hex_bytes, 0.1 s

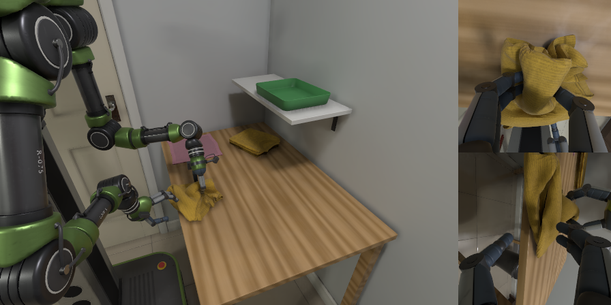R -246 646 658, 65 54 53, 42 -84 34, 70, tips 0 -44 145, 12 42 147, -12 43 147. L -135 634 764, 0 100 0, 33 0 -94, 25, tips 0 22 146, 12 -21 147, -12 -20 147. Base. Camera 1457, -2 52 85, 100 3 0

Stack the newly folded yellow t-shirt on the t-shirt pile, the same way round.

8008008008008008007218008008008008008008008008007C77FB7FB800800800D34800800800800800800800800800800800800
